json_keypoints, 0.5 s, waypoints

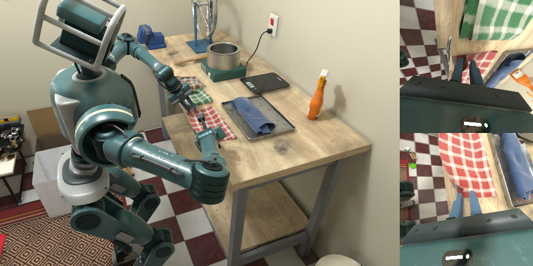R 425 -65 903, 38 66 -65, 87 -1 50, 16. L 418 180 903, 49 -21 -85, 87 0 50, 16. Base. Camera 68 -913 1647, 26 75 -61, 94 -34 -1
{"right": {"points": [380.4, -144.5, 981.1, 410.0, -64.8, 894.6, 441.0, -65.0, 912.3]}, "left": {"points": [360.1, 204.9, 1005.0, 434.0, 179.7, 912.1, 402.7, 179.5, 894.2]}, "base": [0.0, 0.0, 0.000]}

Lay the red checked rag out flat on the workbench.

{"right": {"points": [353.4, -175.1, 1012.4, 375.9, -95.7, 923.5, 408.2, -95.9, 938.7]}, "left": {"points": [338.6, 206.9, 1040.0, 405.3, 182.5, 941.7, 372.8, 182.5, 926.2]}, "base": [0.0, 0.2, 0.000]}
